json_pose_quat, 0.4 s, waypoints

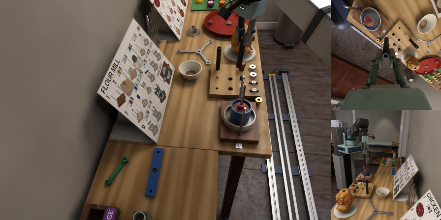R 660 -301 309, 1 -1 -100, 97 -25 1, 17. Camera 377 333 779, 48 -44 -76, -76 -64 -11
{"arm": {"position": [0.660, -0.301, 0.309], "rotation": [0.004, 0.791, 0.612, 0.001], "gripper": 0.017}}

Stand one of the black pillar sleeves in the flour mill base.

{"arm": {"position": [0.633, -0.286, 0.320], "rotation": [0.002, 0.791, 0.612, 0.000], "gripper": 0.010}}
